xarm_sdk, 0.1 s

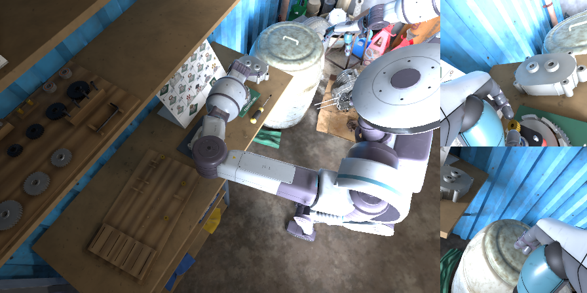R 299 -654 151, 0 0 -100, 94 -35 0, 119, tips 21 -14 152, 30 130 154, 6 130 155. L 691 -253 97, 1 0 -100, -61 79 0, 9, tips 24 -37 134, 26 -80 135, 9 -53 90. Base. Camera 324 556 1185, 23 -37 -90, -89 -44 -5
right.set_servo_cartesian([299.2, -653.6, 151.4, -179.8, 0.3, 69.5])
right.set_gripper_position(850)
right.move_thumb(21.3, -13.6, 151.9)
right.move_index(29.9, 129.6, 153.6)
right.move_middle(5.8, 130.3, 154.5)
left.set_servo_cartesian([690.7, -253.3, 96.8, -179.8, 0.5, -142.5])
left.set_gripper_position(67)
left.move_thumb(24.4, -36.7, 133.5)
left.move_index(26.0, -79.9, 135.3)
left.move_middle(8.9, -53.2, 90.3)
base.move(0.0, 0.0, 0.0)

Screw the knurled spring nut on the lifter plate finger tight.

right.move_thumb(21.2, -13.5, 151.9)
left.set_servo_cartesian([691.5, -254.3, 98.2, -179.9, 0.3, -158.0])
left.set_gripper_position(66)
left.move_thumb(24.3, -36.4, 133.6)
left.move_index(25.5, -79.1, 135.5)
left.move_middle(8.9, -53.8, 92.1)
